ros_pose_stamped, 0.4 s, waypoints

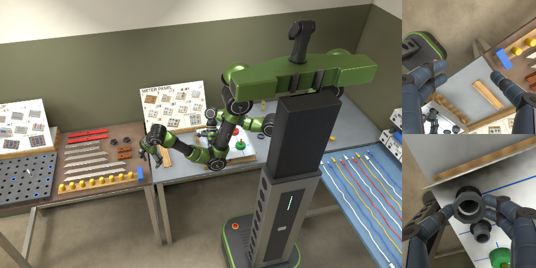R 314 277 103, 2 0 -100, 97 -25 1, 40, tips 0 -29 145, 12 28 146, -12 29 146. L 151 635 261, 0 0 -100, 67 74 0, 64, tips 0 41 145, 12 -40 146, -12 -40 146. Base. Camera -931 596 1423, 72 -15 -68, -22 -98 -2
right_pose: {position: {x: 0.3139, y: 0.2773, z: 0.1031}, orientation: {x: 0.790, y: 0.614, z: 0.006, w: 0.004}}
right_gripper: {position: 0.0405}
right_thumb: {thumb_x: 0.0000, thumb_y: -0.0292, thumb_z: 0.1445}
right_index: {index_x: 0.0115, index_y: 0.0279, index_z: 0.1463}
right_middle: {middle_x: -0.0115, middle_y: 0.0288, middle_z: 0.1461}
left_pose: {position: {x: 0.1511, y: 0.6353, z: 0.2609}, orientation: {x: -0.360, y: -0.933, z: 0.001, w: 0.001}}
left_gripper: {position: 0.0637}
left_thumb: {thumb_x: 0.0000, thumb_y: 0.0410, thumb_z: 0.1452}
left_index: {index_x: 0.0115, index_y: -0.0399, index_z: 0.1465}
left_middle: {middle_x: -0.0115, middle_y: -0.0399, middle_z: 0.1464}
base: {forward: 0.0000, left: 0.0000, turn_left: 0.000}

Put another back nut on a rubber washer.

right_pose: {position: {x: 0.3146, y: 0.2782, z: 0.0926}, orientation: {x: 0.790, y: 0.613, z: 0.007, w: 0.004}}
right_gripper: {position: 0.0255}
right_thumb: {thumb_x: 0.0000, thumb_y: -0.0106, thumb_z: 0.1394}
right_index: {index_x: 0.0115, index_y: 0.0130, index_z: 0.1423}
right_middle: {middle_x: -0.0115, middle_y: 0.0112, middle_z: 0.1413}
left_pose: {position: {x: 0.1512, y: 0.6351, z: 0.2610}, orientation: {x: -0.360, y: -0.933, z: 0.001, w: 0.001}}
left_gripper: {position: 0.0640}
left_thumb: {thumb_x: 0.0000, thumb_y: 0.0412, thumb_z: 0.1452}
left_index: {index_x: 0.0115, index_y: -0.0397, index_z: 0.1465}
left_middle: {middle_x: -0.0115, middle_y: -0.0397, middle_z: 0.1464}
base: {forward: -0.0002, left: 0.0001, turn_left: 0.000}
